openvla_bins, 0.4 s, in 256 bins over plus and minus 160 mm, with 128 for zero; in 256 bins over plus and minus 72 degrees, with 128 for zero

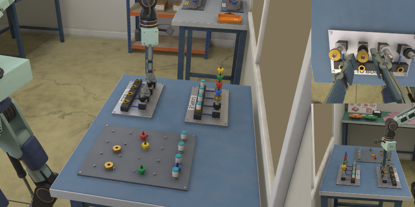R -25 -126 1333, 0 86 51, 12 50 -85, 36. Base. Camera 673, 0 -86 -51

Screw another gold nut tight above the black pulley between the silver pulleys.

128 128 128 128 109 117 66 128 128 128
